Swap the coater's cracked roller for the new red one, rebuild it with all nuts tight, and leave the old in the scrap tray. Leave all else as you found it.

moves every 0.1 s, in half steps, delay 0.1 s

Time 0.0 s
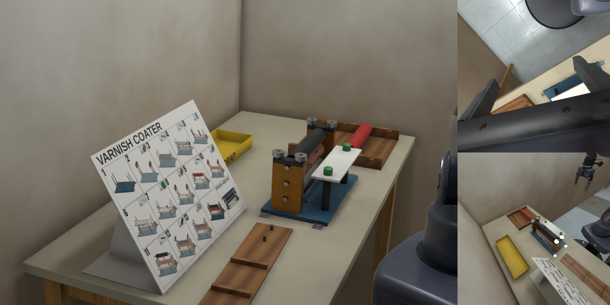C521 R644589595500600499433499426110e617528515

hold
B501497502
B503489507
B506477514
B510466521
B513456527
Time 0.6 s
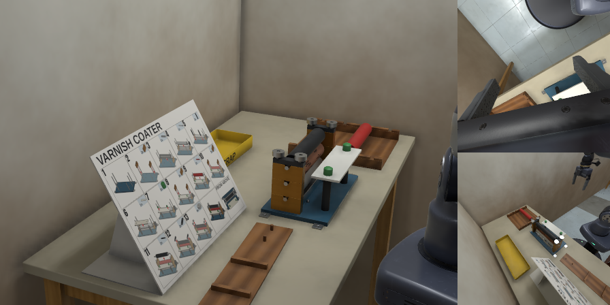C521 R645589601500600499435500424110e619528519

B516449532
B518443536
B519440538
B519437539
B519438539
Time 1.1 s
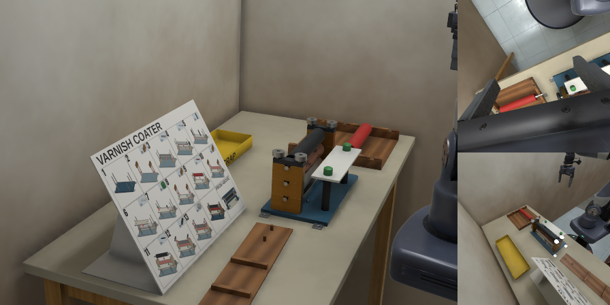C521 R646589631500600499446499416110e630528545

B519440538
B517446534
B515451531
B512460526
B509470519
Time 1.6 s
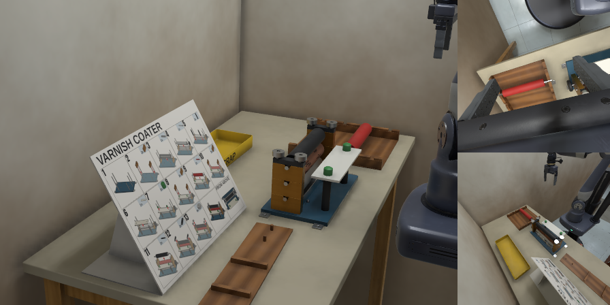C521 R642589664500600499458499409110e639528579

B506480513
B502491506
hold
hold
hold
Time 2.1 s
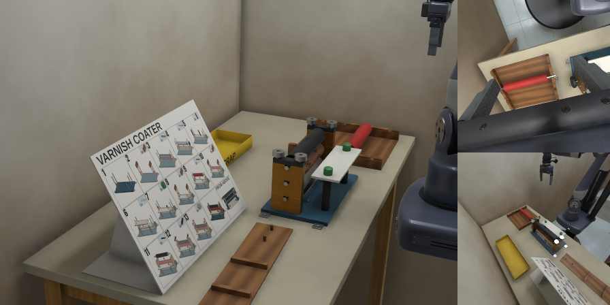C521 R641589668500600499460499408110e640528584

hold
R476512498500536500460
R449524490500572500460
R423536486500590502460
R410542483500596502461
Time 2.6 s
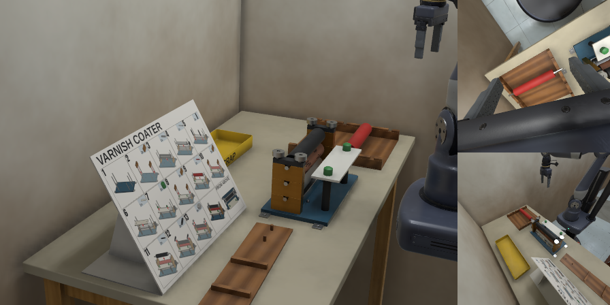C521 R634592667501600499431500427095e641528583

R404546482500598502500
R399548483500598502500
R397550483500598502500
R397550483500598502500
R398550481500598502500
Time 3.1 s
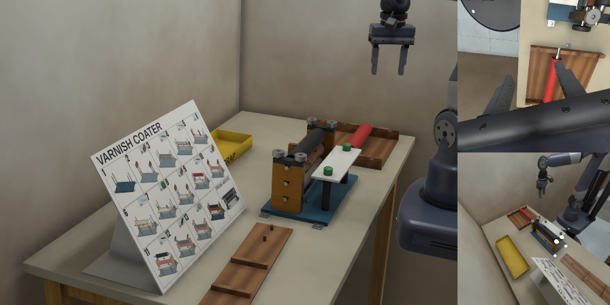C521 R607605662501600500401501510060e643527587

R394550480500600502500
R393552482499602504500
R399560483499604504500
R407566485498608502500
R433562489498602502500
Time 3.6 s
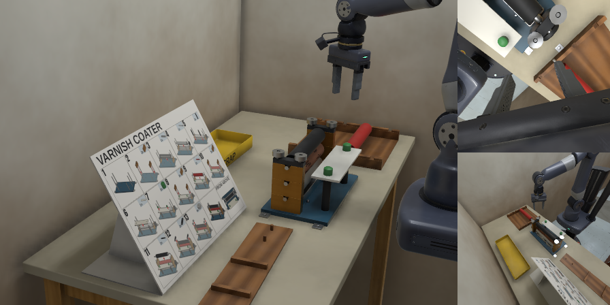C521 R580620657500600500451500587060e635528600

R462554495500590502500
R484534497500558502500
hold
hold
hold
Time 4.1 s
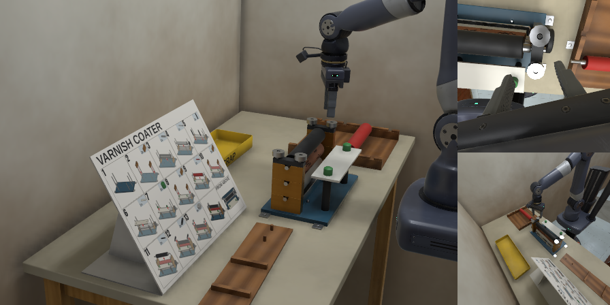C521 R572630656500600500503500600060e626529606

R502500500500500500500
hold
R504508501500500500484
R512526500
R516542501
R510544502
R502534500
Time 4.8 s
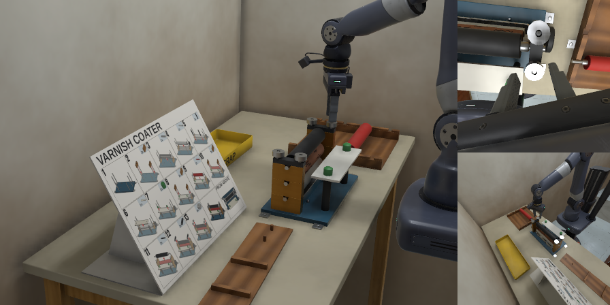C521 R574635656500600500503500600044e625529608

hold
hold
hold
R502500500
R502500500500500500460
R500500500500500500460
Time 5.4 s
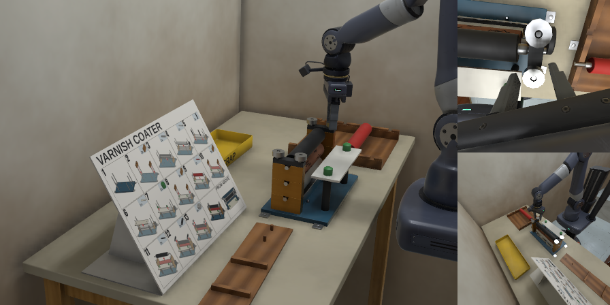C521 R574639656500600500503500600044e624530609

R500500500500500500460
R500500500500500500466
hold
hold
R502498500500482500500
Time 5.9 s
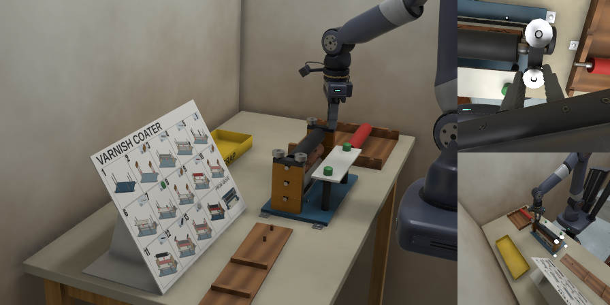C521 R574639656500600500503500600027e623530609

R502498500502436500500
R502498500502398500500
R502498500502386500500
R502498500502382500500
R502498500502382500500
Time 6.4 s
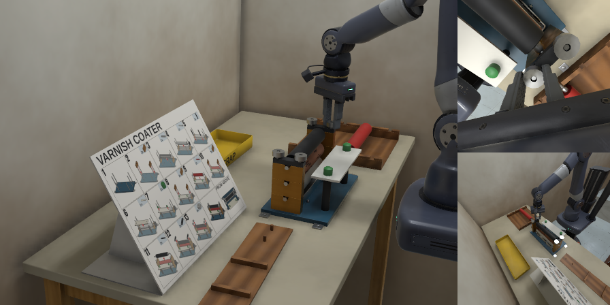C521 R574639656500600499434501575027e624530609

R502498500502382500500
R502498500502382500500
R500498502502384502500
R500498502502382502500
R500498502502382502500
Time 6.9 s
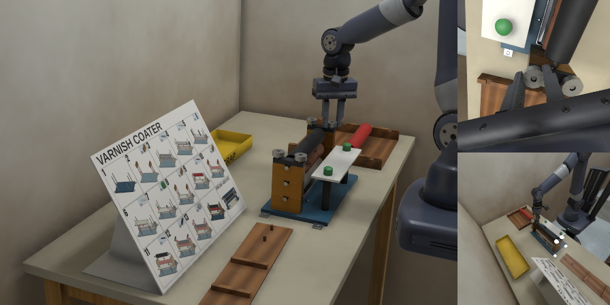C521 R574639656501600499407501464027e623530609

R500498502502384502500
R500498502502382502500
R500498500502382502500
R500498500502384502500
R500498500502384502500
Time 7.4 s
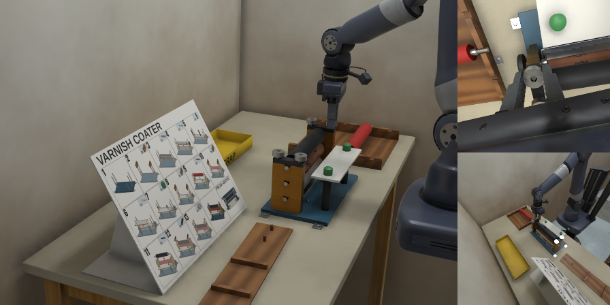C521 R574639656501600500490500401027e624530609

R500498500502382500500
R500498500502382500500
R500498500502384500500
R500498500502382500500
R500498500502382500500
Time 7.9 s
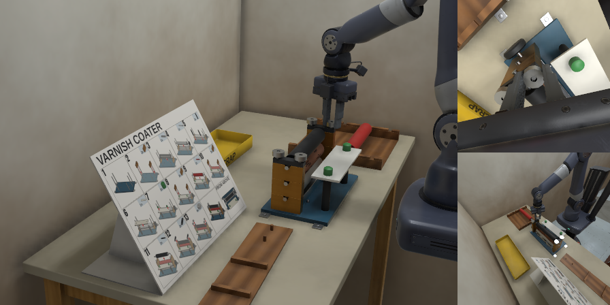C521 R574639656500600500577499437027e624530609

R500498500502382500500
R500498500502384500500
R500498500502384502500
R500498500502400502500
R500498500502444502500
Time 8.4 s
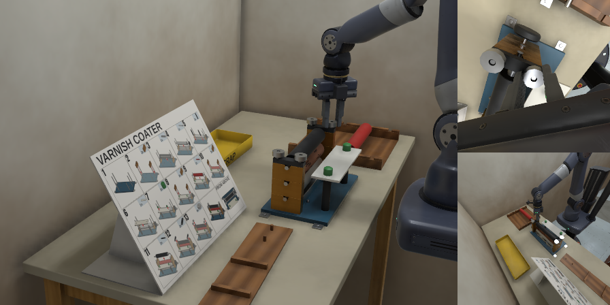C521 R574639656501600500592500539027e623530609

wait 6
R502496498
hold
hold
R502496498500500500513
hold
hold
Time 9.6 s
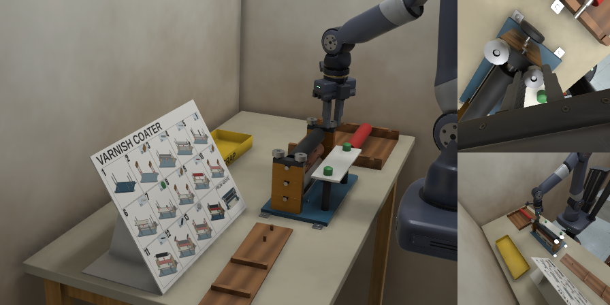C521 R574639656500600500585500552027e624530609

hold
hold
hold
R500500500
hold
R500500500500518500500
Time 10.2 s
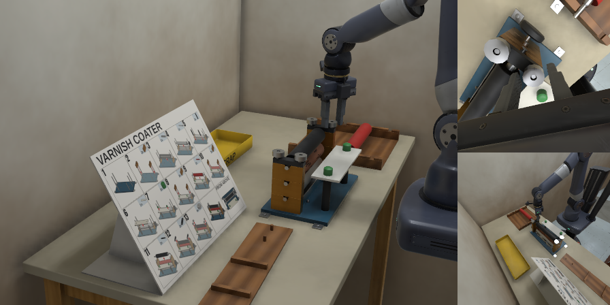C521 R574639656500600500585500552040e624530609

R502500500500564500500
R502500500500602500500
R500500500500616502500
R500500500500620502500
R502498500498622500500
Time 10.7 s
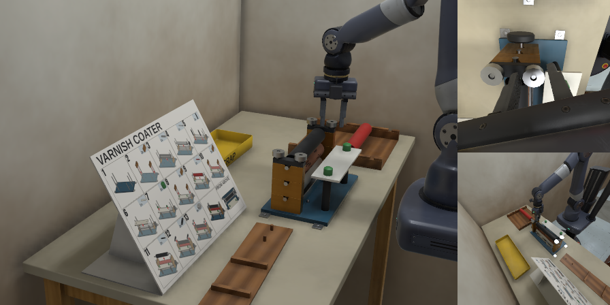C521 R574639656500600500598500478040e624530609

R502498500498618500500
R500500500500618500500
R500500500500622500500
R500500500498620502500
R502500500498622502500
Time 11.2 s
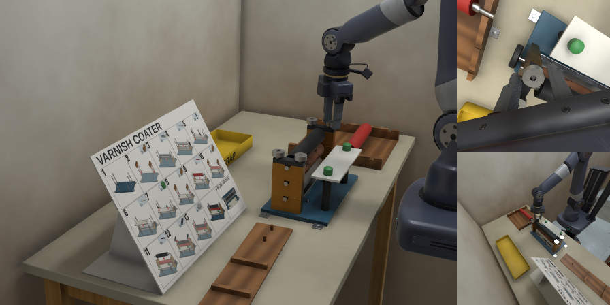C521 R574639656500600500513500401040e624530609

R502500500498622500500
R500498500500622500500
R500498500500620500500
R500500500498620500500
R500500500498622500500
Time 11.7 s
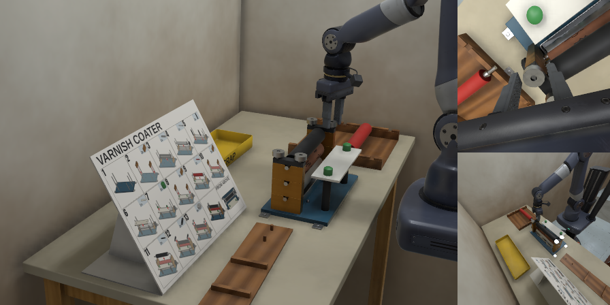C521 R574639656500600500423500436040e624530609

R502500500500622500500
R502498498500620500500
R500498500500618502500
R500500500500618502500
R502500500498618500500
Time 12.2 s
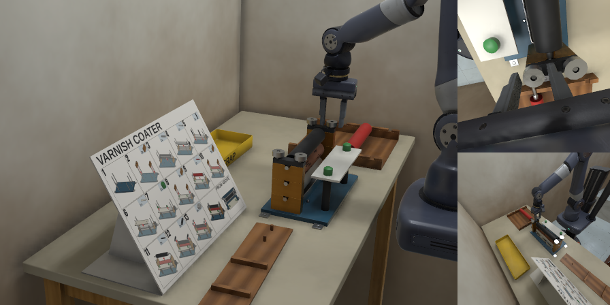C521 R574639656500600500410500543040e624530609

R502500500498618500500
R500500500500622500500
R500500500500620500500
R500498500500600500460
R502498500500556500500
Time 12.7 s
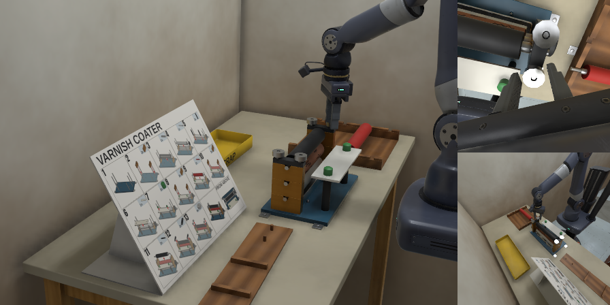C521 R574639656500600500505500600034e624530609

hold
hold
R500500500500480500500
R500500500500434500500
R500500500500398500500
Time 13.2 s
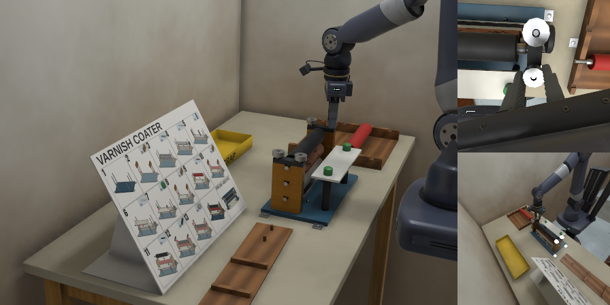C521 R574639656500600500501500600027e624530609

R500500500500384500500
R500500500502378500500
R500500500502380500500
R500500500502380500500
R500500500502380500500
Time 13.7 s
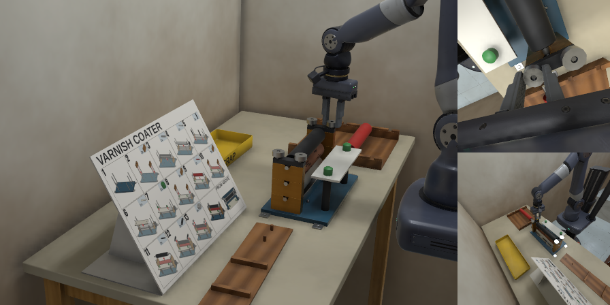C521 R574639656500600500407501536027e624530609

R500500500502382500500
R500500500502378500500
R500500500502378500500
R500500498502380500500
R502500498500380500500
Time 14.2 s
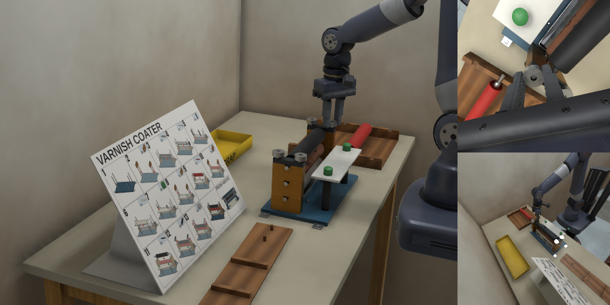C521 R574639656500600500420500440027e624530609

R502500500500380500500
R502500500500380500500
R502500500500380500500
R502500500502380500500
R502500500502380500500
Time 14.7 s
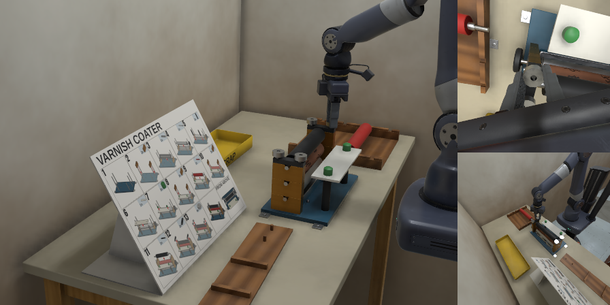C521 R574639656500600500519500402027e624530609

R502500500502382500500
R502500500502380500500
R502500500502378500500
R502500500502380500500
R502500500502382500500
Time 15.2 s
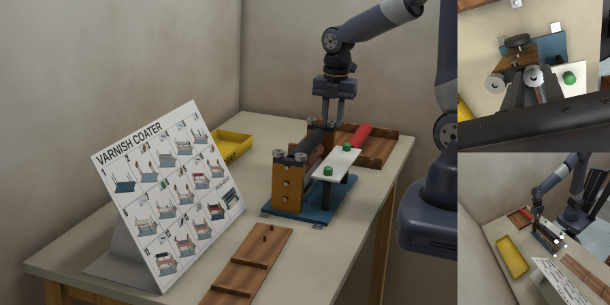C521 R574639656500600499597499474027e624530609

R500500500502378500500
R500500500502398502500
R500500500502444502500
hold
hold
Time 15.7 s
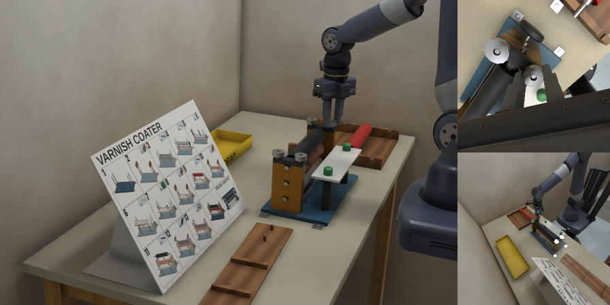C521 R574639656501600499585500553027e624530609

R500500500502500502513
hold
hold
hold
R502498500500504500500
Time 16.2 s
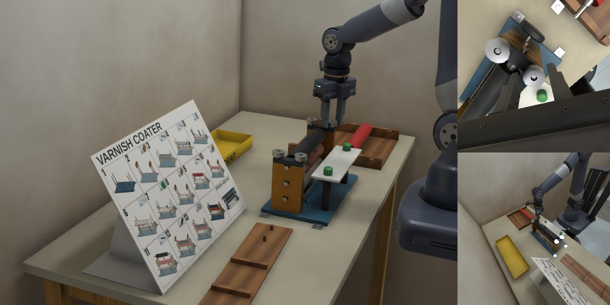C521 R574639656500600500585500553040e624530609

R502498500500542500500
R500500500498588500500
R500500500498614500500
R502500500500618500500
R502498500500618500500
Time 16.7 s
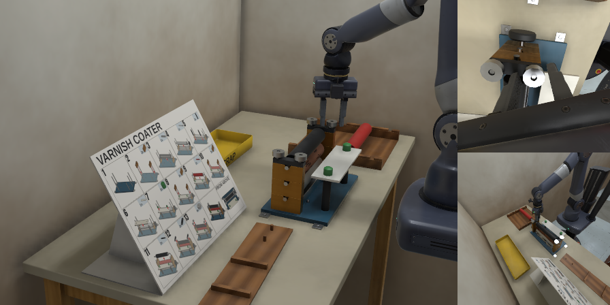C521 R574639656500600500598500478040e624530609

R500498500500618500500
R500500500500620500500
R500500500498622502500
R502500500498620502500
R502500500500620500500
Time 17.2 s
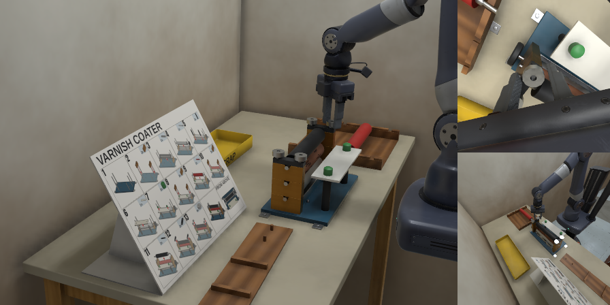C521 R574638656500600500534500406040e624530609

R500500500500620500500
R500500500498620500500
R500498500498620500500
R500498500500620500500
R502500500500618500500
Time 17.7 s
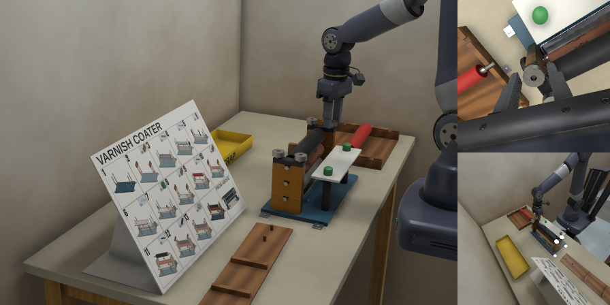C521 R574638656500600500429500429040e624530609

R502500500500618502500
R502500500500622502500
R500500498498622500500
R500500500498618500500
R500498500500620500500
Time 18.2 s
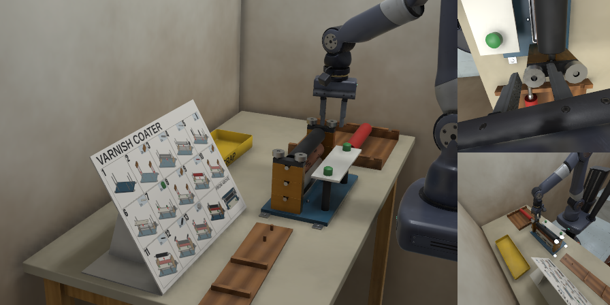C521 R574639656500600500409501542040e624530609

R502498500500622500500
R502500500500618502500
R500500500500620502500
R500500500500616500460
R500500500500578500500
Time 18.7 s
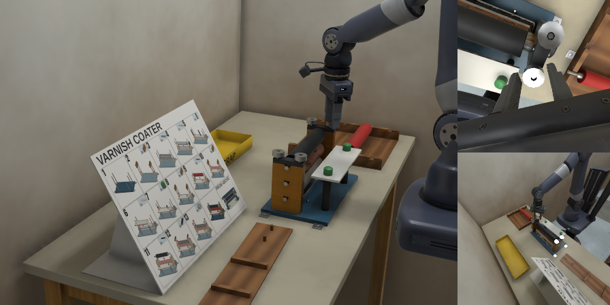C521 R574639656500600500488500599040e624530609

R500500500500532500500
hold
R502498500500496500500
R502498500500458500500
R502498500500412500500
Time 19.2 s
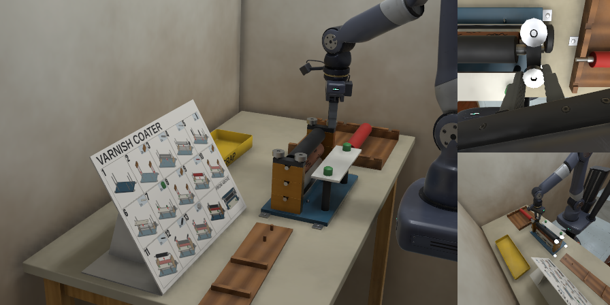C521 R574639656500600500508500600027e624530609

R502498500500388500500
R502498500500382500500
R502498500502378500500
R502498500502382500500
R502498500502378500500
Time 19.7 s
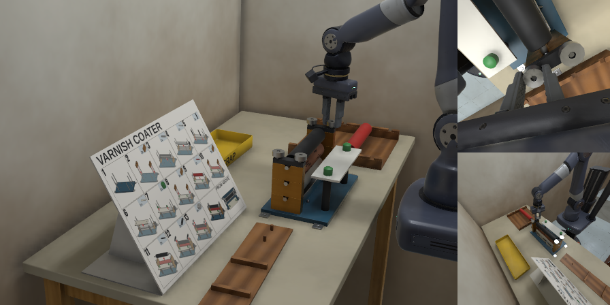C521 R574639656500600500418500557027e624530609

R502498500502378500500
R502498500502382500500
R500498500502382500500
R500498500502382500500
R500498500502380500500
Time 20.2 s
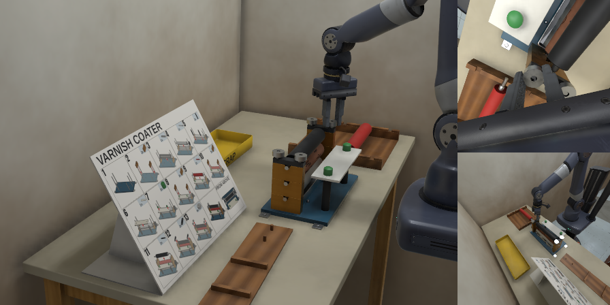C521 R574639656500600500413500450027e624530609

R500498500502380500500
R500498500502382500500
R500498500502380500500
R500498500502378500500
R500498500502380500500
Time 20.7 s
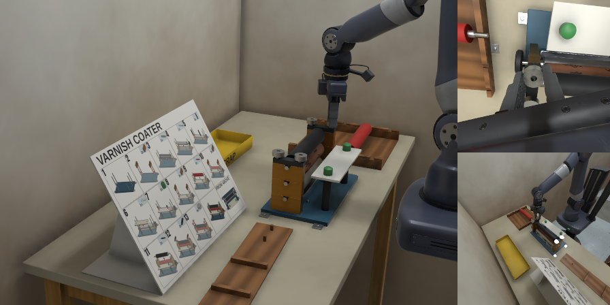C521 R574638656500600500507500400027e624530609

R500498500502378500500
R500498500502378500500
R500498500502380500500
R500498500502382500500
R500498500502380500500
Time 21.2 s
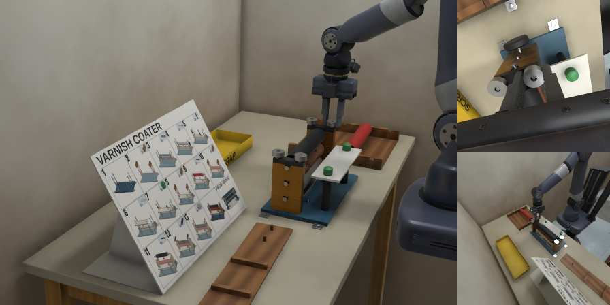C521 R574638656501600499593499464027e624530609

R500498500502382502500
R500498500502384502500
R500498500502420502500
R500498500502468502500
hold
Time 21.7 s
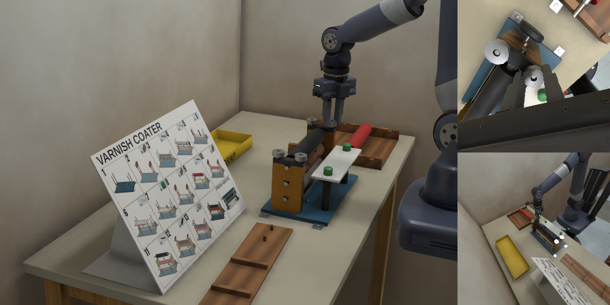C521 R574638656501600500585500552027e624530609

hold
R500498500500500500513
hold
hold
R502500498
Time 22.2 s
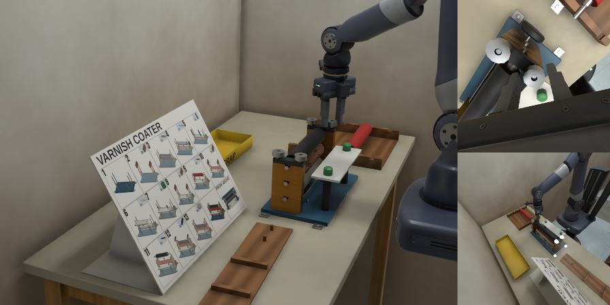C521 R574638656501600500585500553040e624530609

R502500498500520502500
R502500500500564502500
R502500500500602500500
R500500500498618500500
R500498500498620500500
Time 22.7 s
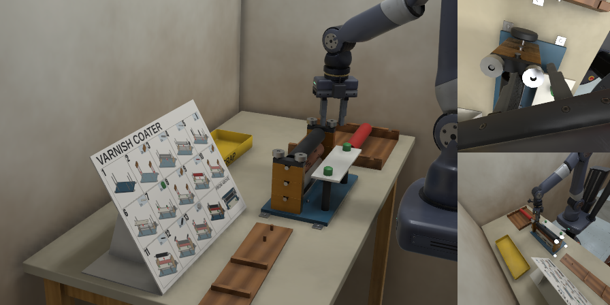C521 R574638656500600500600500502040e624530609

R502498500500622500500
R502500500500622500500
R500500500500618500500
R500500500498618500500
R500500500498620502500
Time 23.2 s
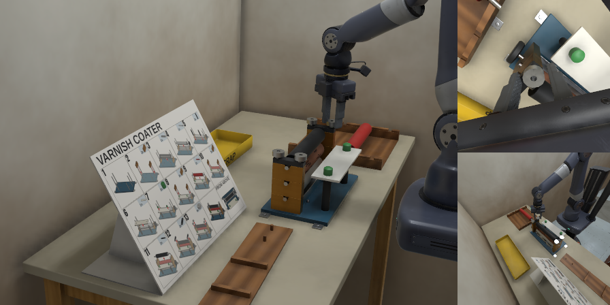C521 R574638656500600500544500410040e624530609

R502500500500620500500
R502498500500622500500
R500498500500620500500
R500500500498618502500
R500500500498618502500
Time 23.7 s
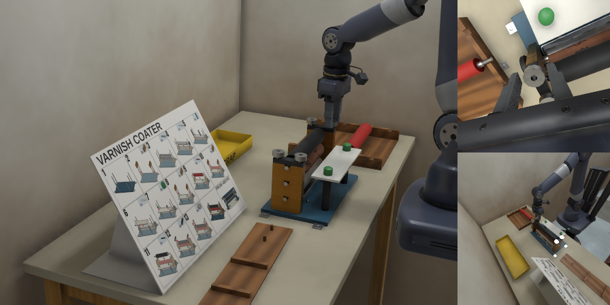C521 R574638656500600500438500421040e624530609

R502500500500620500500
R502498500500620500500
R500498498498620500500
R500500500498620500500
R500500500500622500500
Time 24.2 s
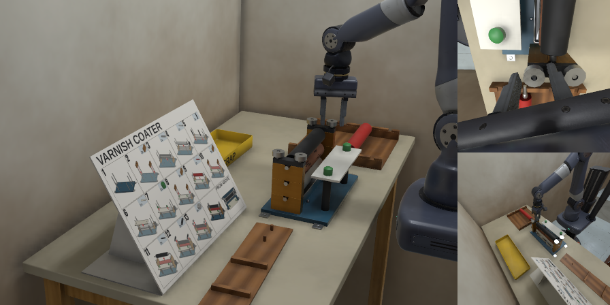C521 R574638656500600500402501522040e624530609

R502500500500618502500
R502500500500620502500
R500500500500622500500
R500498500500622500500
R500498500500602500460
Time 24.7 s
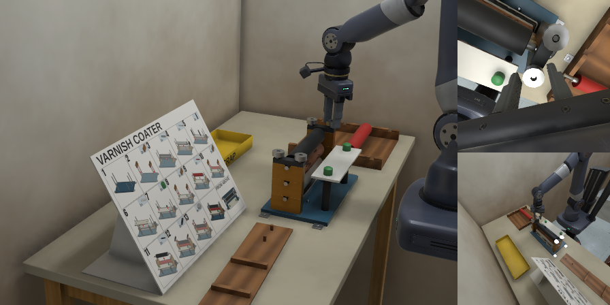C521 R574638656500600500488500599040e624530609

R502500500500556500500
hold
hold
R500500500500482500500
R500500500500436500500
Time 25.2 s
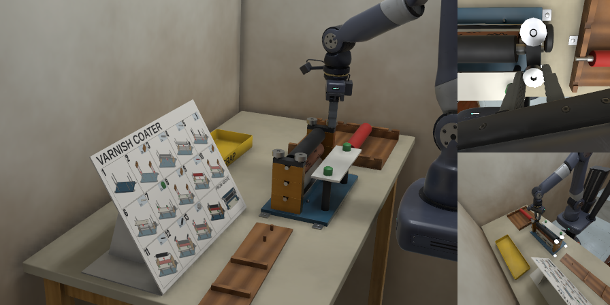C521 R574638656500600500511500599027e624530609

R500500500500396500500
R500500500500380500500
R500500500500382500500
R500500500500380500500
R500500500502382500500
